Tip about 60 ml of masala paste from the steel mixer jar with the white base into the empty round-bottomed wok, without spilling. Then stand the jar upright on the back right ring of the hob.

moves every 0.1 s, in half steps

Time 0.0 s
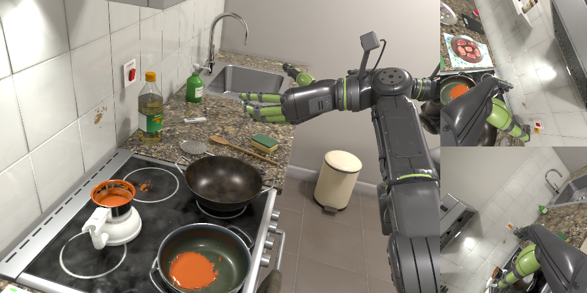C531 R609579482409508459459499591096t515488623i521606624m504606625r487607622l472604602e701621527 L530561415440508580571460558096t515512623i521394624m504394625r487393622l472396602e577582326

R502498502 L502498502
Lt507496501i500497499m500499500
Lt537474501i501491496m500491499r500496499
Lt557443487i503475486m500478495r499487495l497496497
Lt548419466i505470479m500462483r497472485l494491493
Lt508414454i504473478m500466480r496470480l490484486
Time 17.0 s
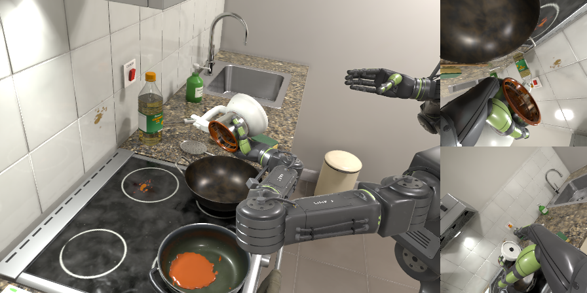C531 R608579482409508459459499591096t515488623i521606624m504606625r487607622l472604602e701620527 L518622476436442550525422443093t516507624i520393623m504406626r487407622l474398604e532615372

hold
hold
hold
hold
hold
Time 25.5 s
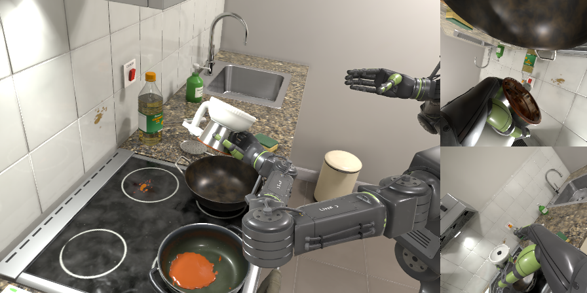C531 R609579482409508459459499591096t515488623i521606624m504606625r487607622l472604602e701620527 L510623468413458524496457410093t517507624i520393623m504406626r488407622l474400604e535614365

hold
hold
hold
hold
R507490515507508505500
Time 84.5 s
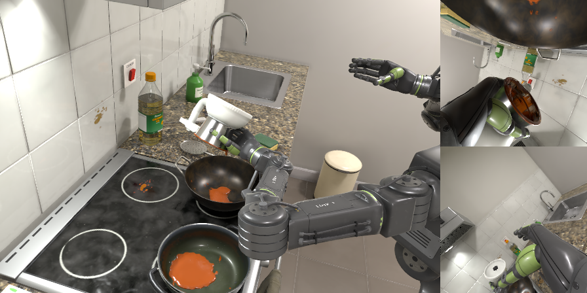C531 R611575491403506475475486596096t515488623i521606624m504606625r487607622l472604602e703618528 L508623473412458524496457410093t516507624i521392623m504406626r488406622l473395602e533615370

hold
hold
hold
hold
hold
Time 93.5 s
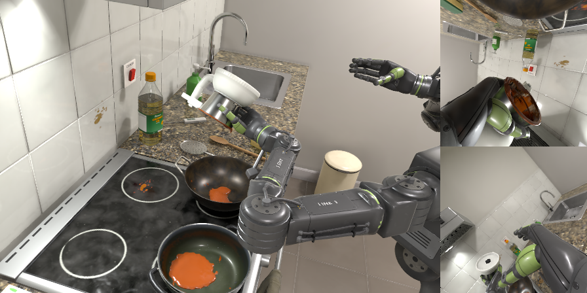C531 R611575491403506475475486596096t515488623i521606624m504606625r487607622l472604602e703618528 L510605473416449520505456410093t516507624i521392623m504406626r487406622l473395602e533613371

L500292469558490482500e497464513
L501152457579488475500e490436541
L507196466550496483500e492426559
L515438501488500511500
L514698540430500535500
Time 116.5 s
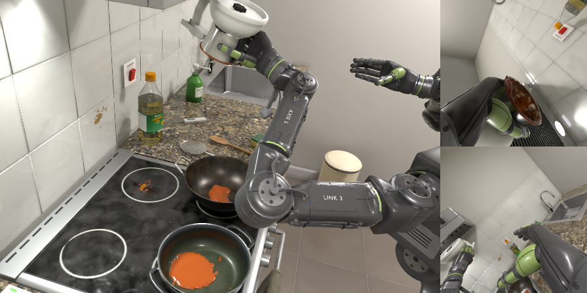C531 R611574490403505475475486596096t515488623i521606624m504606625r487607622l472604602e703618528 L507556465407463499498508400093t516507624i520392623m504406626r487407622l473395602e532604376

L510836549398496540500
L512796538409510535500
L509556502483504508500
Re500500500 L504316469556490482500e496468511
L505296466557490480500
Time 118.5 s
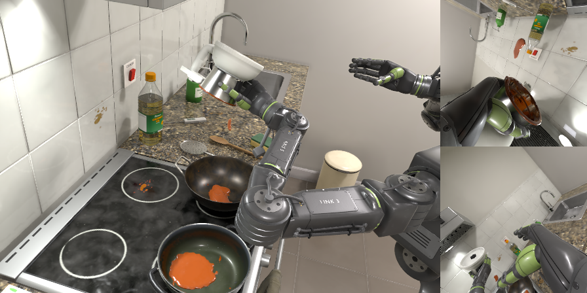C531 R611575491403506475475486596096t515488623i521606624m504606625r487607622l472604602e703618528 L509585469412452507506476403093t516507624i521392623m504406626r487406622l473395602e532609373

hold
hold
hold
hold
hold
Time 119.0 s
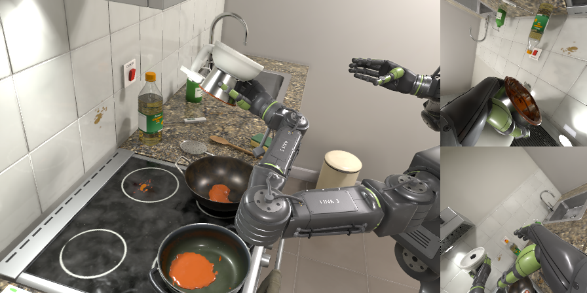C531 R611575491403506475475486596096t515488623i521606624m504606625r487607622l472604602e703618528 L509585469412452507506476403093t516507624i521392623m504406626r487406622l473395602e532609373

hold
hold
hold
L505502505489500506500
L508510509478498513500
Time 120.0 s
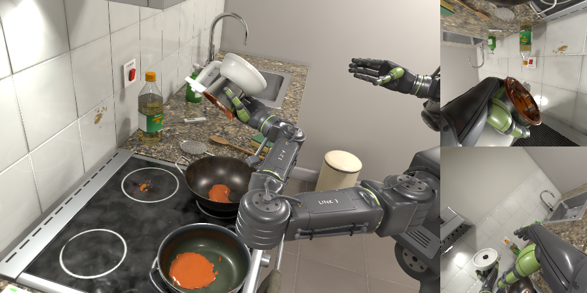C531 R610575491403506475475487596096t515488623i521606624m504606625r487607622l472604602e703618528 L512596475425440526513447416093t516507624i521392623m504406626r487406622l473395601e532611372

L516558519461502529500
L519558521462504532500
L519558521460504533500
L516556519460502535500
L512548518460502535500
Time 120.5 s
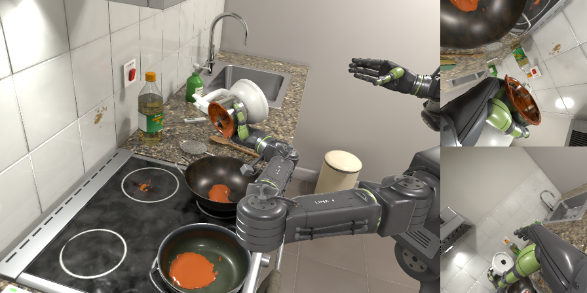C531 R610575491403506475475487596096t515488623i521606624m504606625r487607622l472604602e703618528 L517613481445435552531426440093t516507624i521392623m504406626r487406622l473394601e532614373

L499542516459502537500
L483532516459502537500
L468520511459502539500
L458508507459502539500
L448496505459502539500
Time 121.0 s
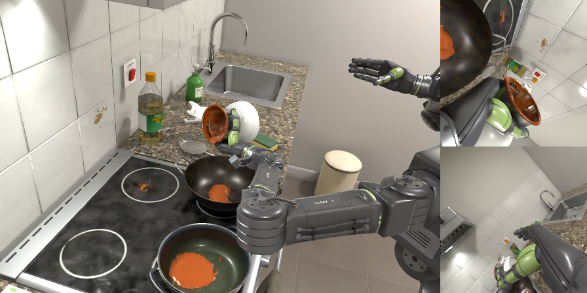C531 R610575491403506475475487596096t515488623i521606624m504606625r487607622l472604602e703618528 L512622486469445578558424470093t515507624i520392623m504405626r487406622l473394601e533614371

L441486502459502539500
L434482499462500541500
Re500500500 L428480499463500540500e501484494
L426480497463500538500
L423480494465498540500
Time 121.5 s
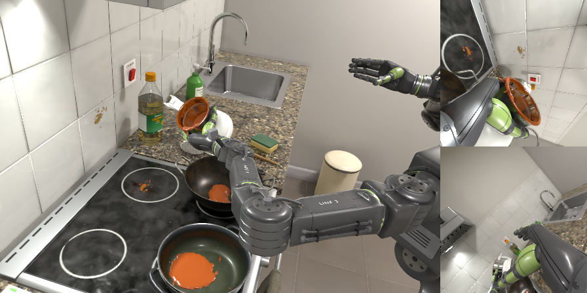C531 R610575491403506475475486596096t515488623i521606624m504606625r487607622l472604602e703618528 L493620487487470594583444494093t515507624i520392623m504405626r487406622l473394601e533611368

L422490490467496538500
L424494489467494538500
L426498489469492535500
L427502491472492534500
L433514492474492532500
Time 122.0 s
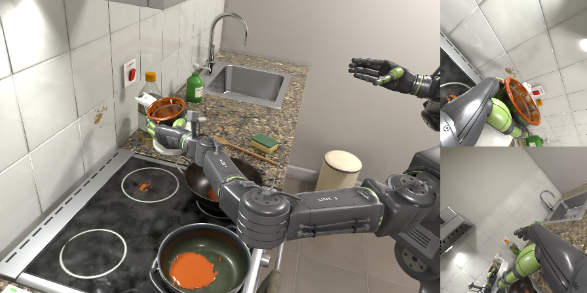C531 R610575491403506475475486596096t515488623i521606624m504606625r487607622l472604602e703618528 L474621484489493599596473509093t515507624i520392623m504405626r487406622l473394601e532609372

L437530493476490530500
L444550495479492527500
L454566495482494522500
L475578497490498512500
L494580499497502505500
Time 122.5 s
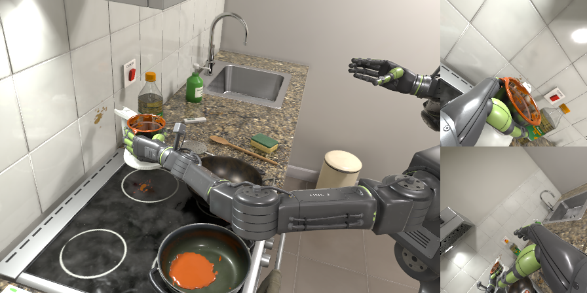C531 R610575491403506475475487596096t515488623i521606624m504606625r487607622l472604602e703618528 L458635483483510598599499517093t515507624i520392623m504406626r487406622l473394601e531615380

L505578497500506502500e500536520
L509566496500508500500e500530518
L512554498500506500500e501526516
L512540498500504500500e501518514
L507522496e500512510
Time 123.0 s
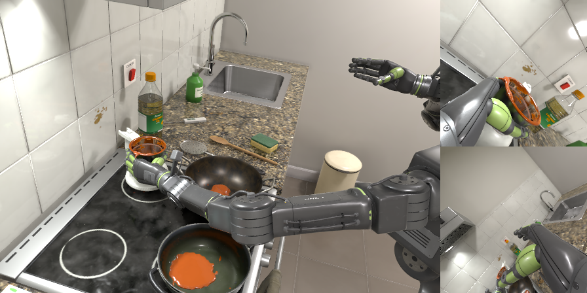C531 R610574491403506475475486596096t515488623i521606624m504606625r487607622l472604602e703617528 L459656483489510599599500511093t515507624i520392623m504406626r487406622l473394601e531622384

L505510497498502502500
hold
L504494499
hold
hold
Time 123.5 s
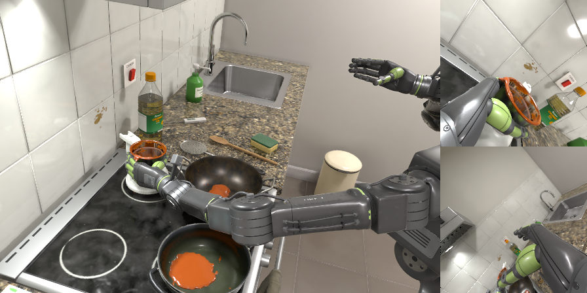C531 R610575491403506475475486596096t515488623i521606624m504606625r487607622l472604602e703618528 L459658483490510599600501510093t515507624i520392623m504406626r487406622l473394601e531623385

hold
hold
hold
hold
hold
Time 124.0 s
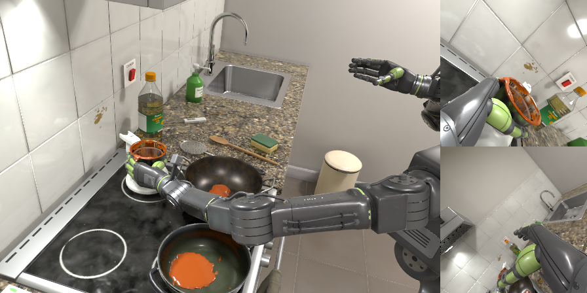C531 R610575491403506475475486596096t515488623i521606624m504606625r487607622l472604602e703618528 L459658483490510599600501510093t515507624i520392623m504406626r487406622l473394601e531623385

hold
hold
hold
L504498499502500500500
L504502499
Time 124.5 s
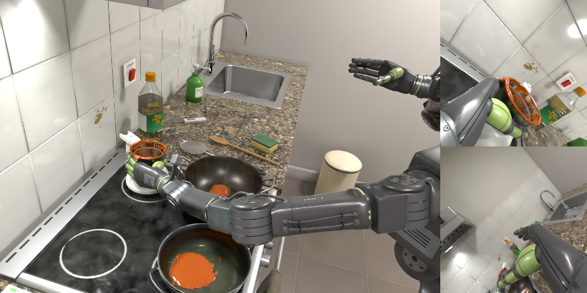C531 R610575491403506475475486596096t515488623i521606624m504606625r487607622l472604602e703618528 L459658483490510599600501510093t515507624i520392623m504406626r487406622l473394601e531623385

L504504499
L504504497500500498500
L504502499
L504500499
L504500499
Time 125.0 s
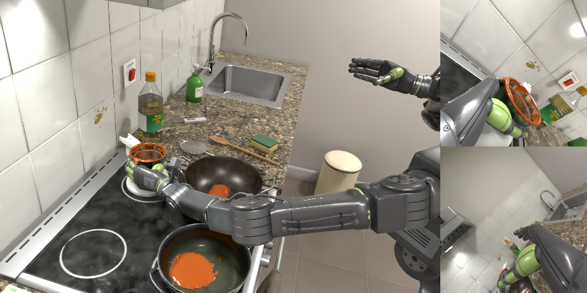C531 R610575491403506475475486596096t515488623i521606624m504606625r487607622l472604602e703618528 L459661482490510599600499510093t515507624i520392623m504406626r487406622l473394601e531624386

L504500499
L504502499
L504494499500500500500
hold
hold
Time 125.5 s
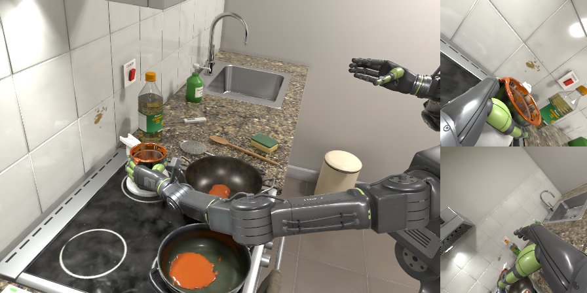C531 R610575491403506475475486596096t515488623i521606624m504606625r487607622l472604602e703618528 L459661483490510599600500510093t515507624i520393623m504406626r487406622l473394601e531625386

hold
hold
hold
L504496499t502452499i500524505m500516498r501506500
Lt501470502i500517504m500506498r500497500l499500500
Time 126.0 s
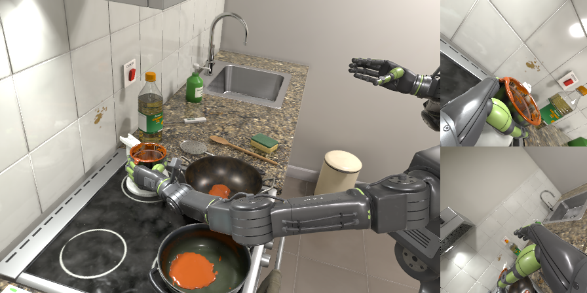C531 R610575491403506475475486596096t515488623i521606624m504606625r487607622l472604602e703618528 L459661483490510599600500510093t515507624i520393623m504406626r487406622l473394601e531625386

Lt500498500i501501500m500489497r500487498l499498499
Lt500514495i501493497m501482496r501485497l500498499
Lt500515494i501493496m501482496r500484496l499498498
Lt500514493i501494496l499498498
Lt500504498i500498499m500497499l499497498
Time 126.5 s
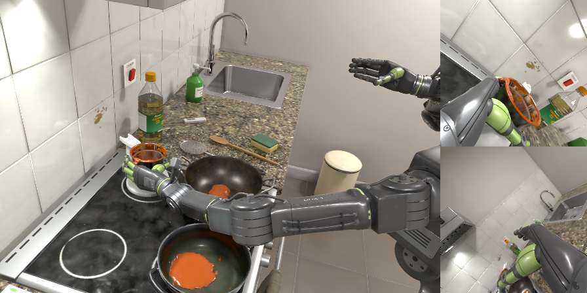C531 R610574491403506475475486596096t515488623i521606624m504606625r487607622l472604602e703618528 L459660482490510599600500510096t515521618i521386619m504386621r487386618l473393600e531625386

Lt501500500l499495497
Lt500498501i500501501
Lt501499501
L503496495t500499500
L503492483
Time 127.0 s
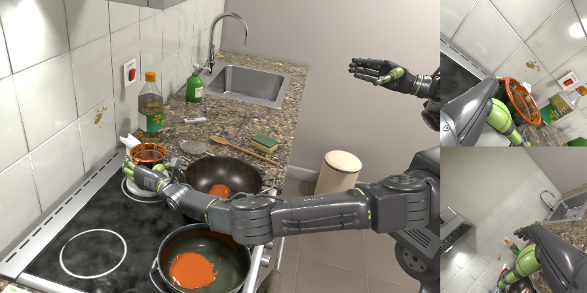C531 R610575491403506475475487596096t515488623i521606624m504606625r487607622l472604602e703618528 L459661482490510599600499510096t516521619i521386620m504385621r487385617l472389598e531625386

L499486467
L494478450500498500500
L489468439
L486450431500496500500
L488436433500494500500
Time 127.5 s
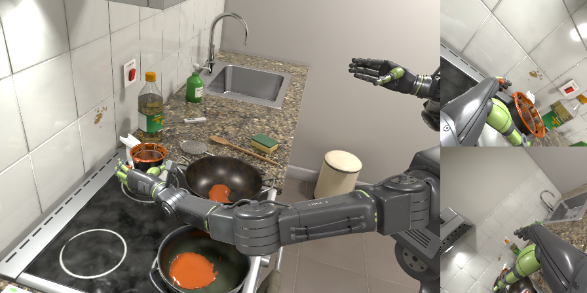C531 R610574491403506475475486596096t515488623i521606624m504606625r487607622l472604602e703618528 L456654469488510599599499512096t516520618i521386620m504385621r487385617l472389598e532620375

L494422442500494502500
L498418453500496502500
L502430469500496500500
L505448483
L505472493
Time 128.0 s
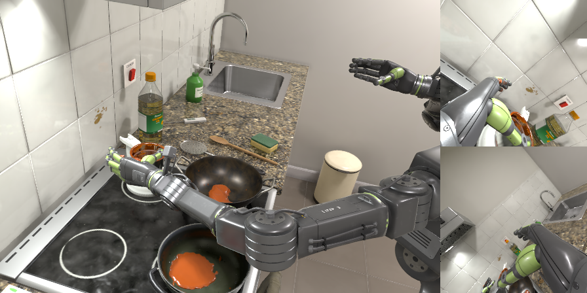C531 R611574491403506475475486596096t515488623i521606624m504606625r487607622l472604602e703618528 L455637458484510598599499516096t516520618i521386620m504385621r487385617l472389598e536613362

hold
hold
hold
hold
L502496502
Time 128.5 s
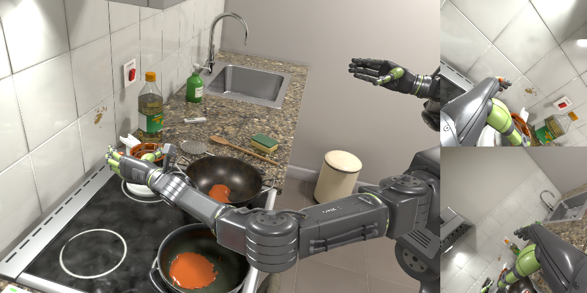C531 R610575491403506475475487596096t515488623i521606624m504606625r487607622l472604602e703618528 L455636458484510598599499516096t516520618i521386620m504385621r487385617l472389598e536613362

hold
hold
hold
hold
hold
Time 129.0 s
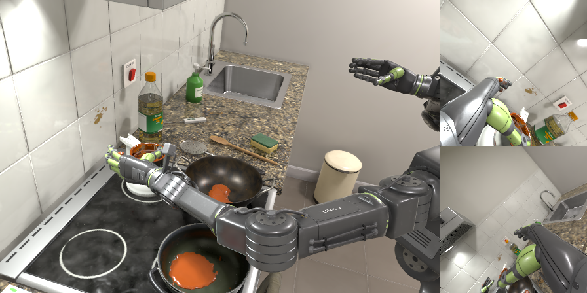C531 R610575491403506475475486596096t515488623i521606624m504606625r487607622l472604602e703618528 L454636458484510598599499516096t516520618i521386620m504385621r487385617l472389598e536613362

hold
hold
hold
hold
hold
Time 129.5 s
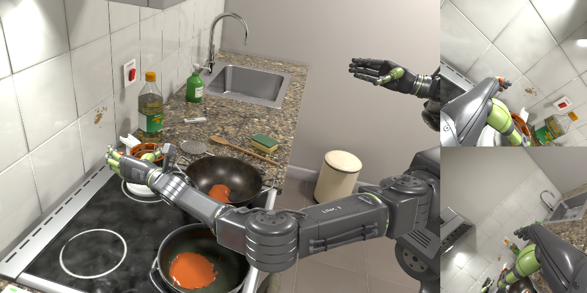C531 R610575491403506475475486596096t515488623i521606624m504606625r487607622l472604602e703618528 L454636458484510598599499516096t516520618i521386620m504385621r487385617l472389598e536613362

hold
hold
hold
hold
hold
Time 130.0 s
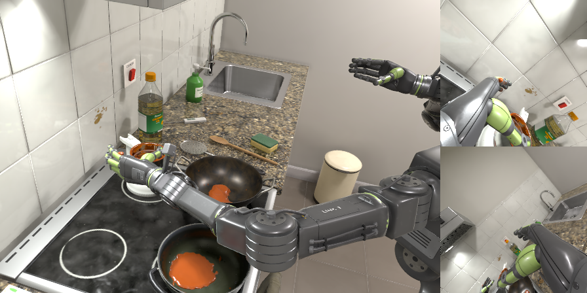C531 R610575491403506475475486596096t515488623i521606624m504606625r487607622l472604602e703618528 L454636458484510598599499516096t516520618i521386620m504385621r487385617l472389598e536613362

hold
hold
hold
hold
hold
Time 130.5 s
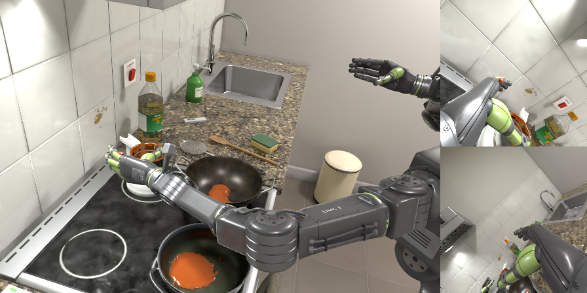C531 R610575491403506475475486596096t515488623i521606624m504606625r487607622l472604602e703618528 L454636458484510598599499516096t516520618i521386620m504385621r487385617l472389598e536613362

hold
hold
hold
hold
hold
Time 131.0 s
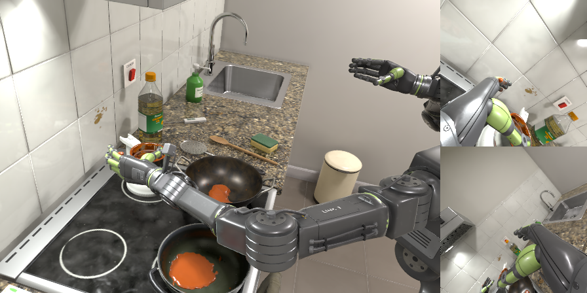C531 R610575491403506475475486596096t515488623i521606624m504606625r487607622l472604602e703618528 L454636458484510598599499516096t516520618i521386620m504385621r487385617l472389598e536613362

done
